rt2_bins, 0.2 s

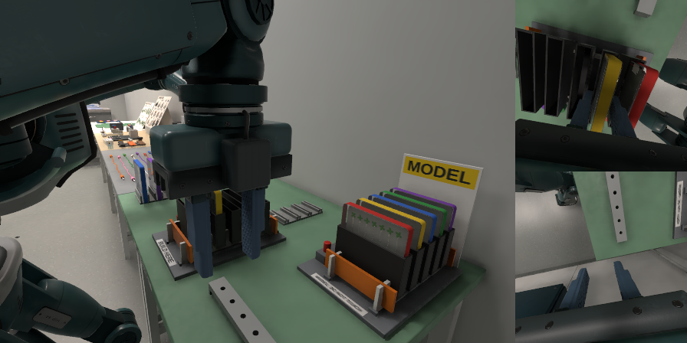R 251 -427 213, 0 0 -100, 100 1 0, 40. L 368 -87 139, 0 0 -100, -100 -1 0, 27. Base. Camera 154 -623 358, 53 80 -28, 84 -55 1

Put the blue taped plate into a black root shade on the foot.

0 128 128 128 128 128 128 162 128 128 143 128 128 128 191 128 128 128
